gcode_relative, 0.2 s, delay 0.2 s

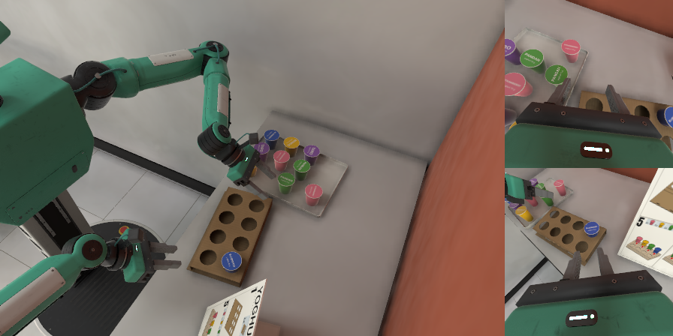R 516 41 155, 44 63 -64, 82 -58 0, 32. L 568 378 109, 72 19 -67, 27 -96 1, 70. Base. Camera 912 -195 982, -37 53 -77, 83 56 -1

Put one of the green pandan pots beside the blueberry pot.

T2 G91 G1 X-2.7 Y24.2 Z-2.2 A-0.4 B0.4 C5.3 S69.7
